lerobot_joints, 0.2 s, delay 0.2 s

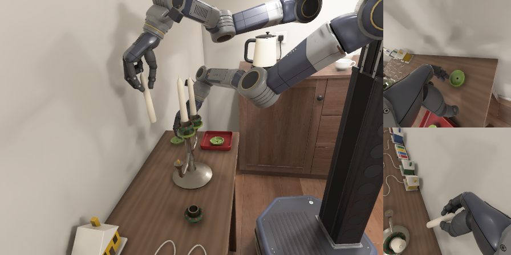R joints -9 86 -60 49 51 -75 25, 630 121 1104, 0 0 -100, 89 46 0, 11, tips 15 32 125, 24 58 125, 6 58 126, -10 41 61, -21 40 55. L joints -26 57 -58 40 8 -88 100, 550 -90 828, 0 0 -100, -79 -61 0, 72, tips 14 -4 124, 24 -90 126, 6 -91 126, -10 -40 66, -21 -39 59. Torso joints 618. Base. Camera 465 731 1288, 7 -88 -48, -99 -2 -11
{"right_j1.pos": -9.0, "right_j2.pos": 85.9, "right_j3.pos": -60.4, "right_j4.pos": 49.2, "right_j5.pos": 50.8, "right_j6.pos": -75.1, "right_j7.pos": 24.8, "right_grip.pos": 11, "right_thumb_x.pos": 15.3, "right_thumb_y.pos": 32.2, "right_thumb_z.pos": 124.5, "right_index_x.pos": 24.1, "right_index_y.pos": 57.7, "right_index_z.pos": 125.4, "right_middle_x.pos": 5.8, "right_middle_y.pos": 58.2, "right_middle_z.pos": 125.7, "right_ring_x.pos": -9.7, "right_ring_y.pos": 41.3, "right_ring_z.pos": 61.4, "right_little_x.pos": -21.2, "right_little_y.pos": 40.0, "right_little_z.pos": 55.4, "left_j1.pos": -26.3, "left_j2.pos": 56.5, "left_j3.pos": -57.5, "left_j4.pos": 39.8, "left_j5.pos": 8.2, "left_j6.pos": -87.7, "left_j7.pos": 100.1, "left_grip.pos": 75, "left_thumb_x.pos": 14.5, "left_thumb_y.pos": -3.6, "left_thumb_z.pos": 124.4, "left_index_x.pos": 24.0, "left_index_y.pos": -90.4, "left_index_z.pos": 125.6, "left_middle_x.pos": 6.2, "left_middle_y.pos": -90.6, "left_middle_z.pos": 125.6, "left_ring_x.pos": -9.7, "left_ring_y.pos": -40.4, "left_ring_z.pos": 65.8, "left_little_x.pos": -20.9, "left_little_y.pos": -39.5, "left_little_z.pos": 59.4, "t1.pos": 617.8, "forward.pos": 0.0, "left.pos": 0.0, "turn_left.pos": 0.0}

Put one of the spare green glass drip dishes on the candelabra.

{"right_j1.pos": -9.0, "right_j2.pos": 85.9, "right_j3.pos": -60.4, "right_j4.pos": 49.2, "right_j5.pos": 50.8, "right_j6.pos": -75.1, "right_j7.pos": 24.8, "right_grip.pos": 0, "right_thumb_x.pos": 14.9, "right_thumb_y.pos": 36.1, "right_thumb_z.pos": 123.6, "right_index_x.pos": 23.1, "right_index_y.pos": 56.0, "right_index_z.pos": 125.0, "right_middle_x.pos": 5.7, "right_middle_y.pos": 55.7, "right_middle_z.pos": 124.7, "right_ring_x.pos": -9.8, "right_ring_y.pos": 41.4, "right_ring_z.pos": 61.3, "right_little_x.pos": -20.9, "right_little_y.pos": 39.9, "right_little_z.pos": 55.3, "left_j1.pos": -22.1, "left_j2.pos": 56.8, "left_j3.pos": -58.7, "left_j4.pos": 41.3, "left_j5.pos": 8.6, "left_j6.pos": -80.3, "left_j7.pos": 88.9, "left_grip.pos": 75, "left_thumb_x.pos": 14.5, "left_thumb_y.pos": -3.3, "left_thumb_z.pos": 124.3, "left_index_x.pos": 24.0, "left_index_y.pos": -90.6, "left_index_z.pos": 125.6, "left_middle_x.pos": 6.2, "left_middle_y.pos": -90.8, "left_middle_z.pos": 125.7, "left_ring_x.pos": -9.7, "left_ring_y.pos": -40.4, "left_ring_z.pos": 65.5, "left_little_x.pos": -21.4, "left_little_y.pos": -39.5, "left_little_z.pos": 58.8, "t1.pos": 617.8, "forward.pos": -0.1, "left.pos": 0.1, "turn_left.pos": 0.0}
